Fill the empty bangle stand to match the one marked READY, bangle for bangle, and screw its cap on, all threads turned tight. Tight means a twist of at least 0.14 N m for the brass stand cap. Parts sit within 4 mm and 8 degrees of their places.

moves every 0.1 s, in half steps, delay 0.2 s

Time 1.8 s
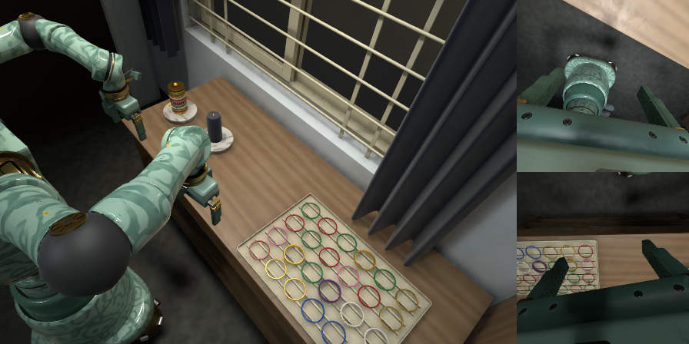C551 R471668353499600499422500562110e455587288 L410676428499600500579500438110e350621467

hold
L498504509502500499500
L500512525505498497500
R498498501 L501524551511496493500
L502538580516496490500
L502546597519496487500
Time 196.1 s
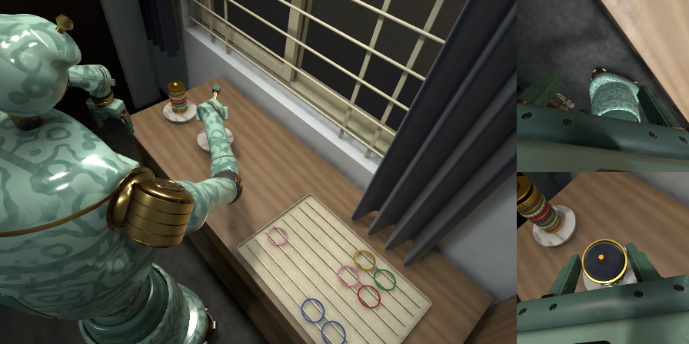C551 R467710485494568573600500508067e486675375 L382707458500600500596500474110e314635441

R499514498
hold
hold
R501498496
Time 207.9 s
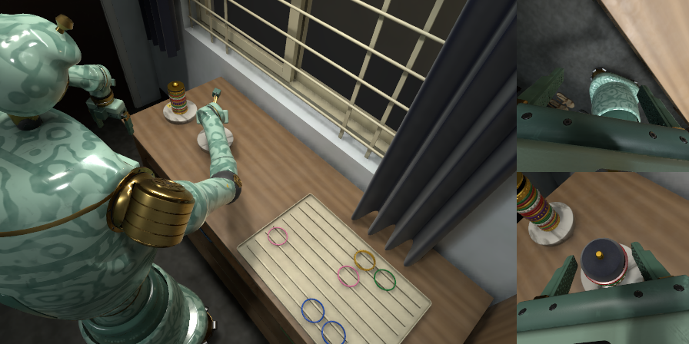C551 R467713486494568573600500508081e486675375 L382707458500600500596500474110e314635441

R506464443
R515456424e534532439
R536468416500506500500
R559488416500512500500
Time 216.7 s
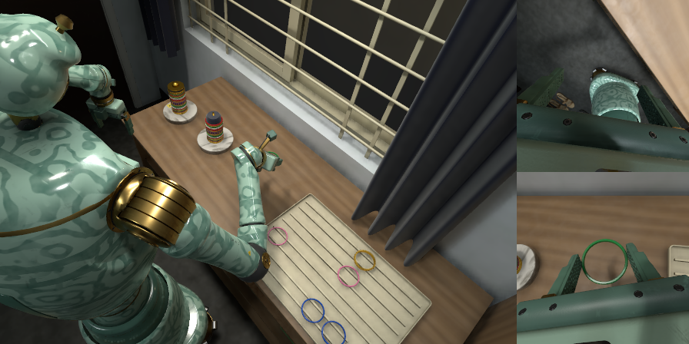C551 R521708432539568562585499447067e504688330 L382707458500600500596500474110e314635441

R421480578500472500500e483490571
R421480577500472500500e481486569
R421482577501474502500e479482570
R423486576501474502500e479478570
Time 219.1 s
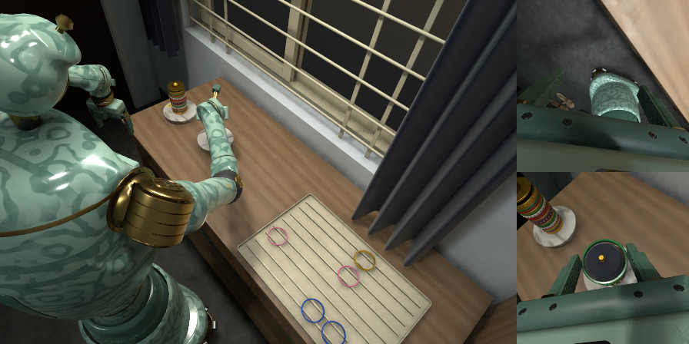C551 R467709485494568573600501508067e486675375 L382707458500600500596500474110e314635441

R499510498
hold
hold
R501496496
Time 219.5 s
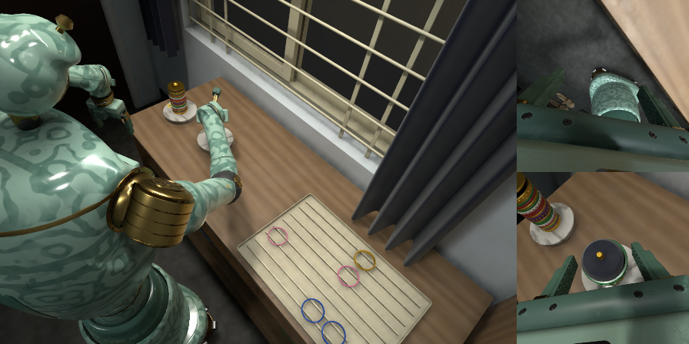C551 R467712485494568573600500508081e486675375 L382707458500600500596500474110e314635441

R502490485
R503480470
R506466445
R515456424500502500503e534532441
R538468416500508500500e536532431
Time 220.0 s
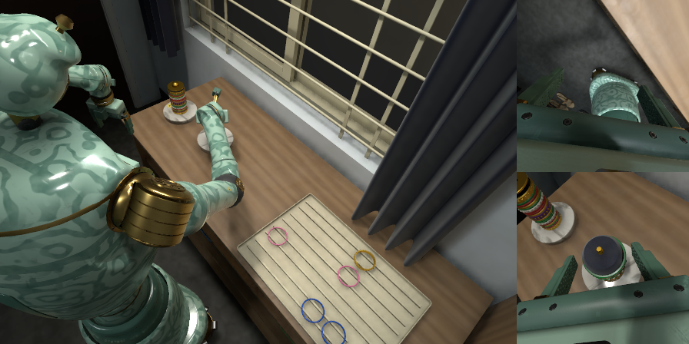C551 R467710482494568573600500508081e488677372 L382707458500600500596500474110e314635441

R559490418500514500500e537528426
R575506423500524500500
R582514425500532500500
R584516426500534500500
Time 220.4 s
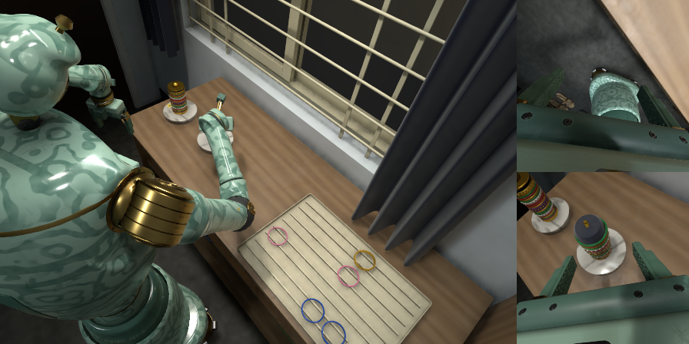C551 R475704465498568573600500503084e496683357 L382707458500600500596500474110e314635441

R587518428499534498500e513516430
R588520427499534498500e507514432
R588518425500536500500e507510432
R587518423500536500500e508506434
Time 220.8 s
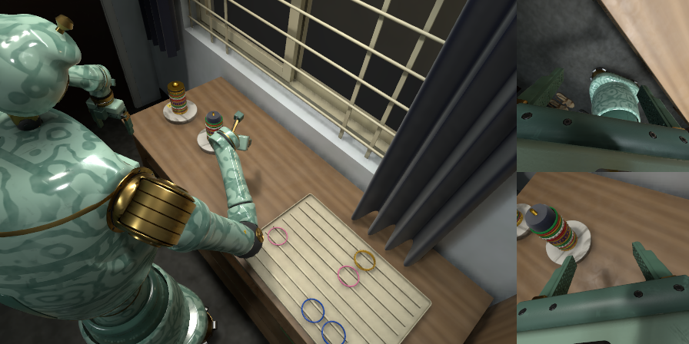C551 R493707448516568572598500478084e500688341 L382707458500600500596500474110e314635441

R588518425500536500500e507502438
R588518425499536498500e504500443
R587518423498534499500e502498446
R586518424498534501500
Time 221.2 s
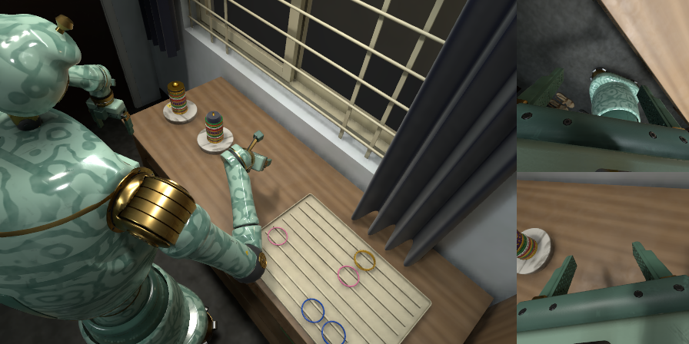C551 R512711432533568565589501454084e502689326 L382707458500600500596500474110e314635441

R586518424500536500500
R587518423499536498500
R586518424499536498500
R586518424500536500500e497496466
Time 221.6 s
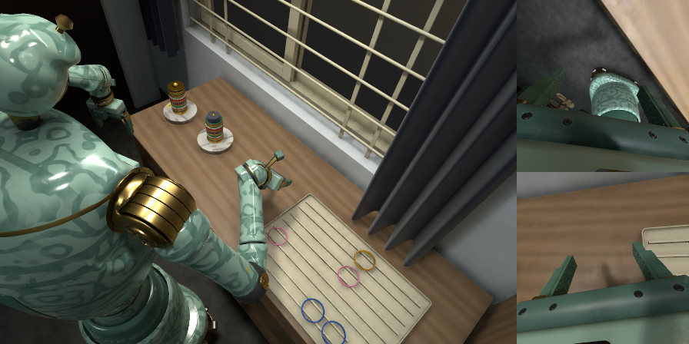C551 R530715416549568554574501433084e503688314 L382707458500600500596500474110e314635441

R586518424500536500500e494498470
R585518422499534498500e498496476
R585516422498534499500
R584516424500536500500
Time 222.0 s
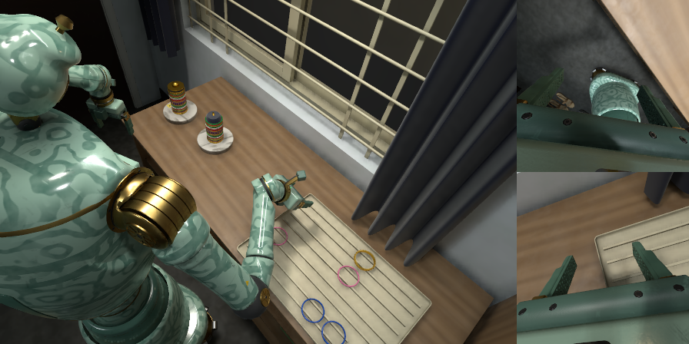C551 R546719401560568542557501418084e503686306 L382707458500600500596500474110e314635441

R584518424500536500500
R584518424500534500500
R582516425500534500500
R581516423498534501500
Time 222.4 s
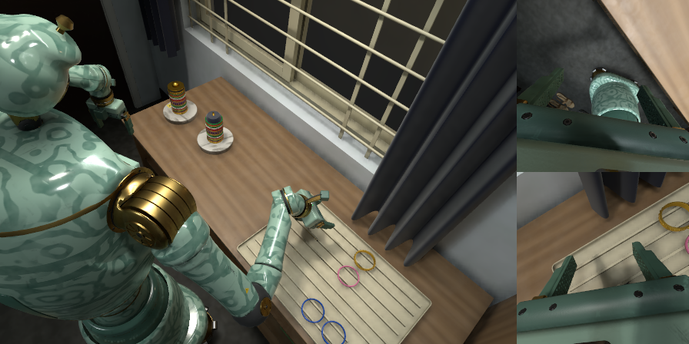C551 R567723382570568522530501405084e504685302 L382707458500600500596500474110e314635441

R582516425498534499500e510498514
R578516428499534498500e511498520
R571516432500532500500e516494521
R555510448500524500500e515492519
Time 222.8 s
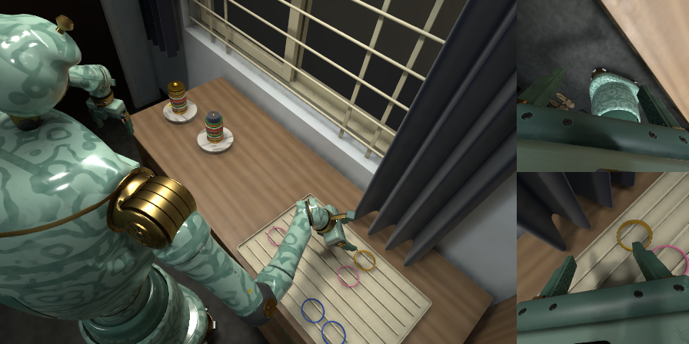C551 R583726368573568506508500400084e507683303 L382707458500600500596500474110e314635441

R535506468500514500500
R516502483500508500500
R505500495
hold
